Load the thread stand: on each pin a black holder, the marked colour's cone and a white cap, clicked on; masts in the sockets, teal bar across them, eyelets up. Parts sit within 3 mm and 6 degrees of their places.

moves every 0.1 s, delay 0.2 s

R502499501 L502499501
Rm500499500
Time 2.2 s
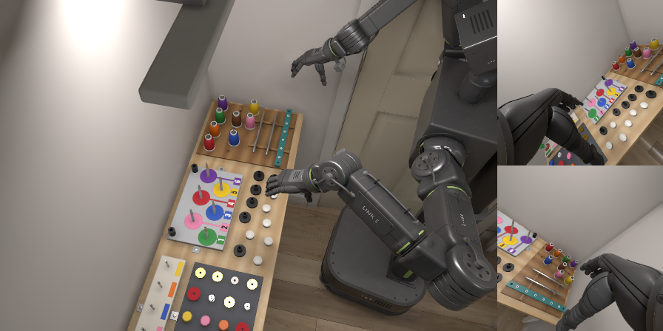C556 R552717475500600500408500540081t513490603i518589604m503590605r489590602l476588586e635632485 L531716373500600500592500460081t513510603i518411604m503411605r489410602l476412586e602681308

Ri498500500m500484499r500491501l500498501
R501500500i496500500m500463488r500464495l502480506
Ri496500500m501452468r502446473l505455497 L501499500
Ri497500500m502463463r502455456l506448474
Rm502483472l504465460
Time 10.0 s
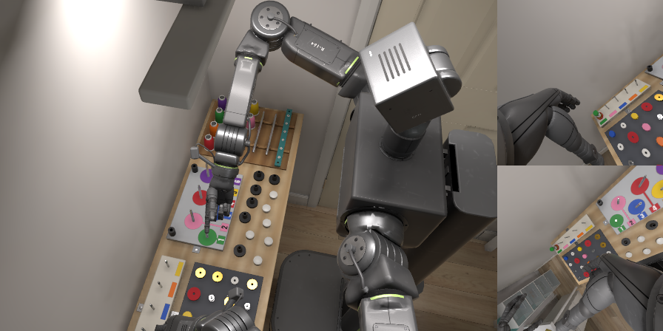C556 R481710349482503402491599505061t513489603i513589604m505536562r492534556l482532550e519657455 L473716291500600500598500478081t513510603i518411604m503411605r489410602l476412586e552653239

R484483515425541426500e523592511
R471502536429546424500e531591508
R467528555436549422500e538583505
R476556565444549422500e542572503
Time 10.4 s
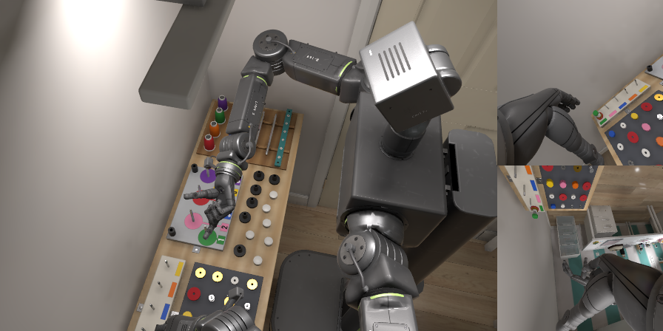C556 R475699350425470441542547422061t513489603i513589604m505536562r492534556l482532550e524685462 L474716291500600500598500478081t513510603i518411604m503411605r489410602l476412586e552653239

R493578566452547424500e545562502
R513590560461544427500e546553501
R532591551469540432500e545545500
R547585541476534437500e543536499
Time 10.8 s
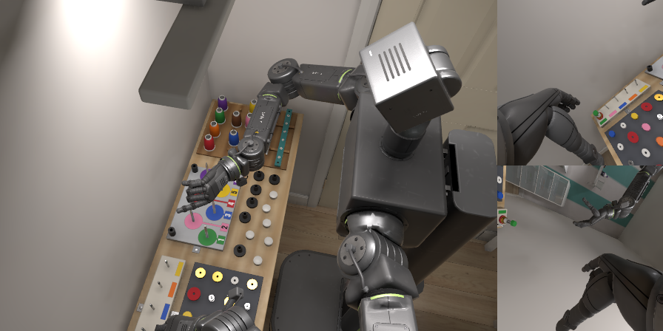C556 R465715371406534496490461408061t513489603i513589604m505536562r492534556l482532550e537709464 L473716291500600500598500478081t513510603i518411604m503411605r489410602l476412586e552653239

R556574532482529444500e539529499
R558560524487523451500e534522499
R554546517491518460500e528517499
R545532511493513469500e521512499
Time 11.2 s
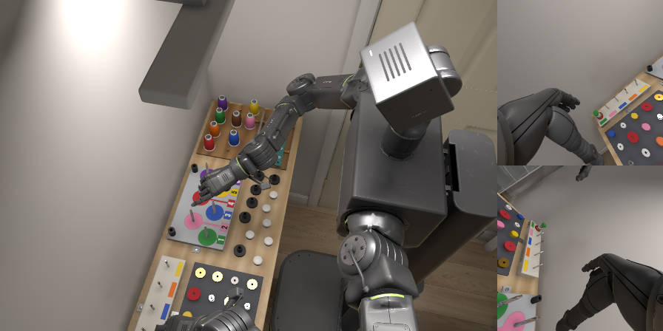C556 R479746387456590506427468440061t513489603i513589604m505536562r492534556l482532550e551723464 L474716291500600500598500478081t513510603i518411604m503411605r489410602l476412586e552653239

R532520507496508479500e514508499
R519510504498504488500
hold
hold
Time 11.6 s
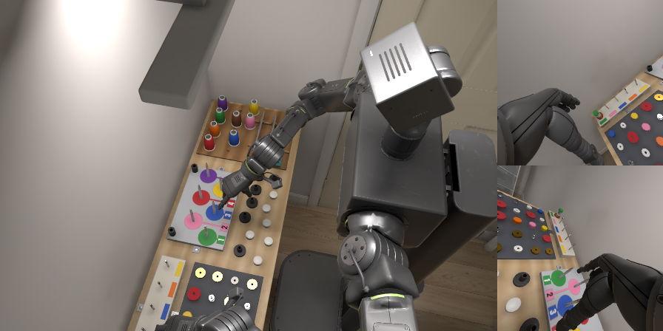C556 R496760391495600500410496456061t513489603i513589604m505536562r492534556l482532550e560727464 L474716291500600500598500478081t513510603i518411604m503411605r489410602l476412586e552653239

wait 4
R502499501
hold
hold
hold
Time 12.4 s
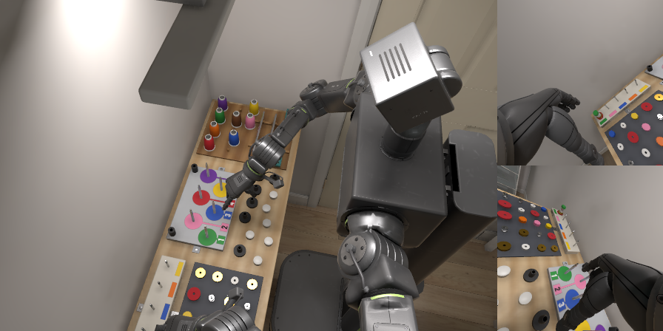C556 R498760391500600500410500457061t513489603i513589604m505536562r492534556l482532550e561728464 L473716291500600500598500478081t513510603i518411604m503411605r489410602l476412586e552653239

hold
L500501503499502500500
L497505508498506500500
L493512515497511499500
L489519524496517499500
L486526532496522499500
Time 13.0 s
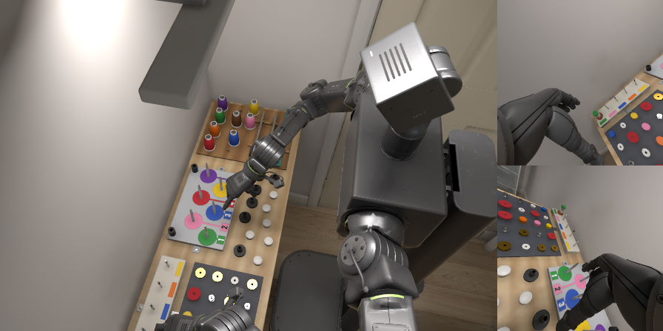C556 R498760391500600500410500457061t513489603i513589604m505536562r492534556l482532550e561728464 L473717292500600499597499475081t513510603i518411604m503411605r489410602l476412586e551654239

L485532541496527499500
L486536547497530499500
L489540552498531499500e461579520
L493541556500531500500e467582528
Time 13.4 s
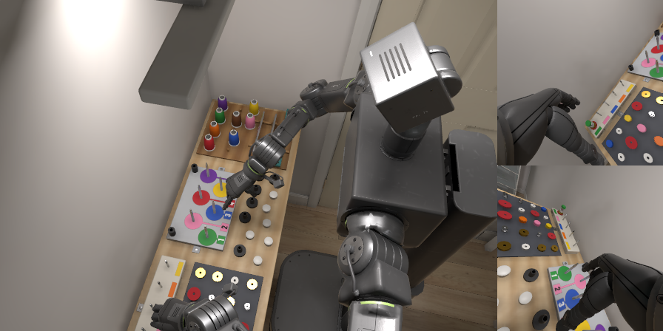C556 R498760391500600500410500457061t513489603i513589604m505536562r492534556l482532550e561728464 L468725301501600494588496453081t513510603i518411604m503411605r489410602l476412586e539668239

L498541556501530500500e475583535
L502539554503528500500e483578540
L506535550504525500500e491571542
L508530545505521499500e498561541
